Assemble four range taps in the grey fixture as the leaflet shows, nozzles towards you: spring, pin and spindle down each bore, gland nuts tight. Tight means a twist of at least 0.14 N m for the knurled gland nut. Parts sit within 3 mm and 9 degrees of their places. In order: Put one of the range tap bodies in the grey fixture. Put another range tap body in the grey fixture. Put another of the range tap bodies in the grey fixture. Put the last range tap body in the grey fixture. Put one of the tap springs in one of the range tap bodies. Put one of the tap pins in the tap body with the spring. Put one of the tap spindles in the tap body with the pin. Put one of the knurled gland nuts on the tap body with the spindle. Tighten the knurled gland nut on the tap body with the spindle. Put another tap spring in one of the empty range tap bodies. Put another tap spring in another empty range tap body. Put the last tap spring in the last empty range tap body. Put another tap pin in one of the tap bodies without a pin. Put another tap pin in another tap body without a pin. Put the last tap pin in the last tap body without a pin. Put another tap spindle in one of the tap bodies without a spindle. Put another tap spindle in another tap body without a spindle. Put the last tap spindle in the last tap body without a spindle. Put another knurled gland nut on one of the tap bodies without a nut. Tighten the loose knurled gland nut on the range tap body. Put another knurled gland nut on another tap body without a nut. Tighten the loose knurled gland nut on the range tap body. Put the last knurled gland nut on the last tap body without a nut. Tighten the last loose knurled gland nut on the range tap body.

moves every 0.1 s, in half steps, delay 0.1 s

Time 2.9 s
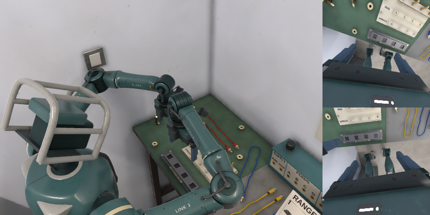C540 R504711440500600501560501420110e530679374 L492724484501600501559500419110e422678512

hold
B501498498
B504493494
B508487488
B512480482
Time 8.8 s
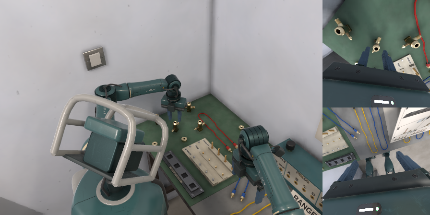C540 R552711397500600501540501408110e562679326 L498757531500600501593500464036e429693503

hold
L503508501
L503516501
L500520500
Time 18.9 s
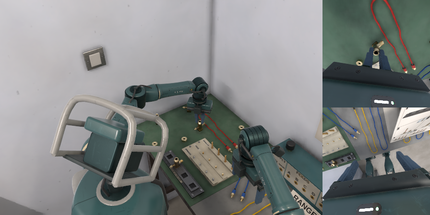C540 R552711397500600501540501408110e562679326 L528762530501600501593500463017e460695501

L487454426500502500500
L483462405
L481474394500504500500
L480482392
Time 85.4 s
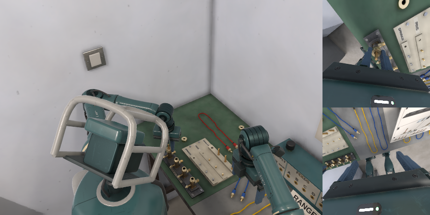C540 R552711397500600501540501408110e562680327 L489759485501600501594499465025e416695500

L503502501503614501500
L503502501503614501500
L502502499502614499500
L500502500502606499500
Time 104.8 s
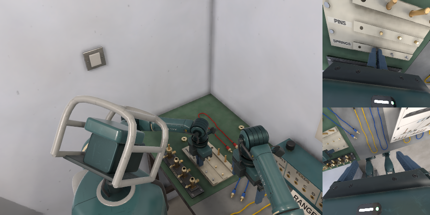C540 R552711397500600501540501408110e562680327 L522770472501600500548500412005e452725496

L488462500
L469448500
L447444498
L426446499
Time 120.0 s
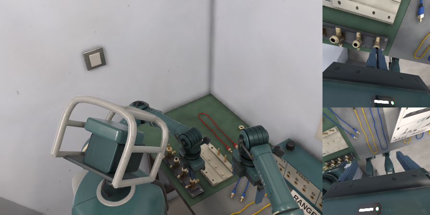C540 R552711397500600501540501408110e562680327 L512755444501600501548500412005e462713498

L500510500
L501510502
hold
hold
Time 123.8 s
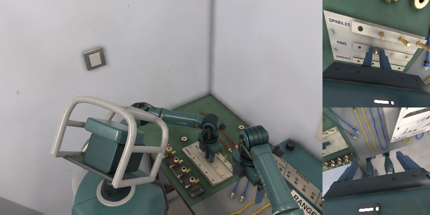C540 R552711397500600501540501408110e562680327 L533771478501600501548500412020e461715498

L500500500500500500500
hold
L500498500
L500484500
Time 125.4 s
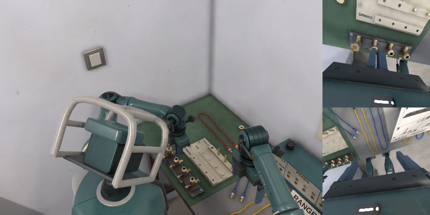C540 R552711397500600501540501408110e562680327 L499752472501600501548500412006e431702503

hold
hold
hold
L501504502
L501508502
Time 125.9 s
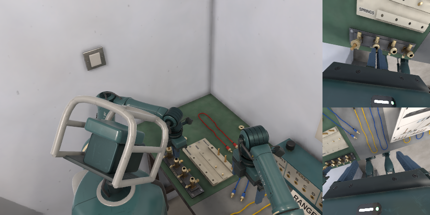C540 R552711397500600501540501408110e562680327 L497753471501600500548500412006e429701502

L500510500
L500510500
L500510500
L500510500
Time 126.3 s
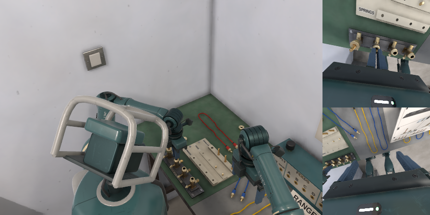C540 R552711397500600501540501408110e562680327 L497755471501600500548500412006e429701502

L499510498
L499510498
L500508500
hold
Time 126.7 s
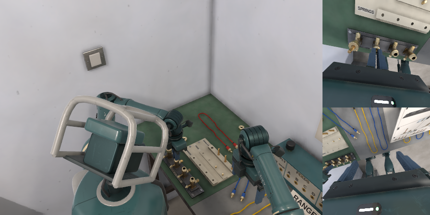C540 R552711397500600501540501408110e562680327 L497757471501600500548500412006e429702502

hold
hold
L500500500500500500514
L500500500500500500508
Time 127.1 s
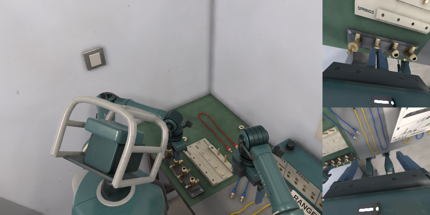C540 R552711397500600501540501408110e562680327 L497758471501600500548500412006e429702502

hold
hold
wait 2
L504490500500500500507
L511474498
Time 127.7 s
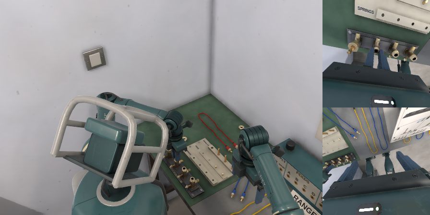C540 R552711397500600501540501408110e562680327 L497758471501600500548500412014e429702502

L534474498
L565492495
L592508492
L600518490e601530491
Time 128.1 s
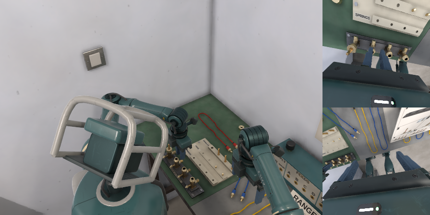C540 R552711397500600501540501408110e562680327 L504754471501600500548500412021e437705503

L598522491
L598522491
L592524489
L585526492
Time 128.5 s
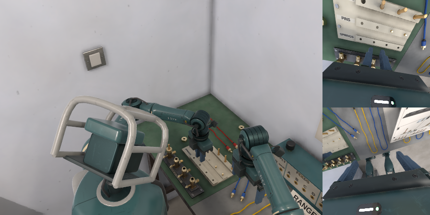C540 R552711397500600501540501408110e562680327 L525758469500600500548500412021e457711500

L564528493
L538532497
L516526499
L503514501
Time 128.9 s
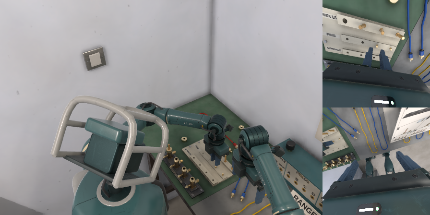C540 R552711397500600501540501408110e562680327 L539764467500600500548500412021e469714495

hold
hold
hold
L500508500
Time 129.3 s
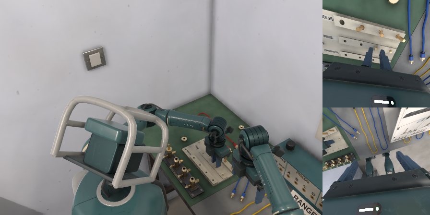C540 R552711397500600501540501408110e562680327 L539766467501600500548500412021e469715495

L500518500
L500522500
L500520500
L502514499
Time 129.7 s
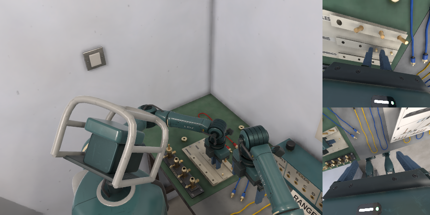C540 R552711397500600501540501408110e562680327 L539769467501600500548500412021e469716495

L502508499
hold
L500502500
L500500500500500500486
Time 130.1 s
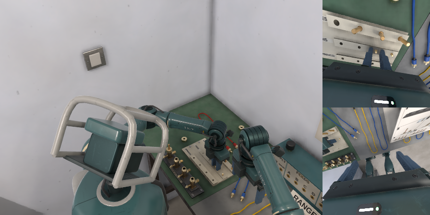C540 R552711397500600501540501408110e562680327 L539771467501600500548500412021e469717494

hold
hold
hold
L500498500
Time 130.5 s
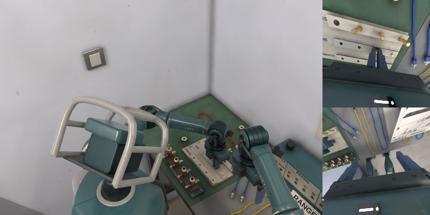C540 R552711397500600501540501408110e562680327 L539771467501600500548500412006e469717494

L500486500
L497470499
L481456496
L459450491
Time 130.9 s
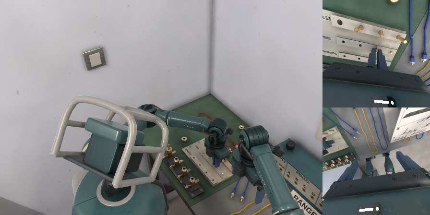C540 R552711397500600501540501408110e562680327 L539766467501600500548500412006e469716495

L437450485
L422456481
L411462475
L409468475
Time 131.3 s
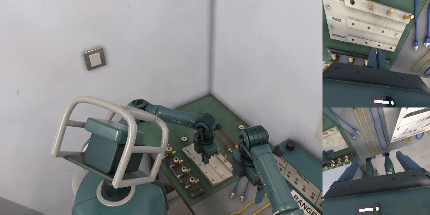C540 R552711397500600501540501408110e562680327 L525757464502600501548500412006e461712499

L412476477
L421484479
L443500484
L466512491
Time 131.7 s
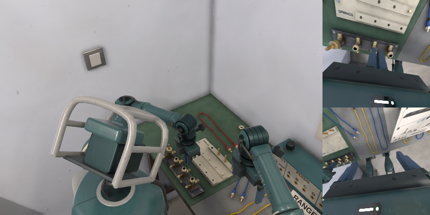C540 R552711397500600501540501408110e562680327 L508752459502600501548500412006e448708502

L485512495
L494506499
hold
hold
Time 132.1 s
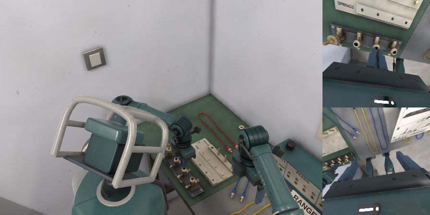C540 R552711397500600501540501408110e562680327 L505754458501600500548500412006e445708502

hold
L500504500
L500510500
L500512500
L500510500
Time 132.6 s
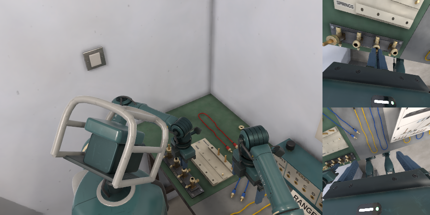C540 R552711397500600501540501408110e562680327 L505755458501600500548500412006e445708502

L500508500
L500508500
L500508500
L500508500
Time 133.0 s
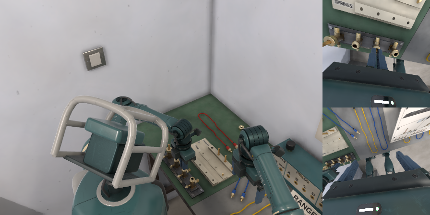C540 R552711397500600501540501408110e562680327 L505757458501600500548500412006e444709502

L500506500
hold
hold
hold
L500500500500500500514
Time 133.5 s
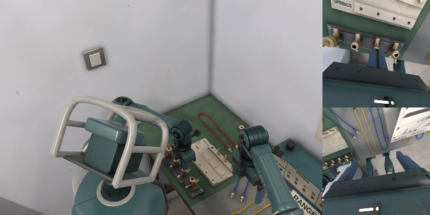C540 R552711397500600501540501408110e562680327 L505758458501600500548500412006e444709502

L500500500500500500508
hold
hold
hold
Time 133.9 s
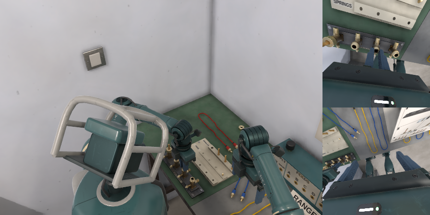C540 R552711397500600501540501408110e562680327 L505758458501600500548500412014e444709502

L500498500
L503490501500500500506
L510474501
L532476499
L564492497
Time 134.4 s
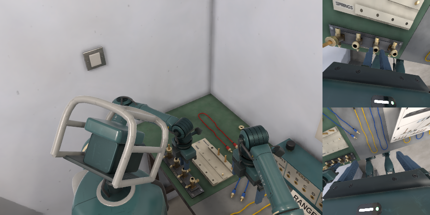C540 R552711397500600501540501408110e562680327 L506755458501600500548500412020e445708502

L586510498
L593518498
L595520497
L595522497
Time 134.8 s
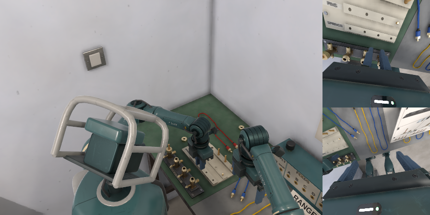C540 R552711397500600501540501408110e562680327 L524756458500600500548500412020e460712499

L592522496
L583524497
L563528498
L536532501
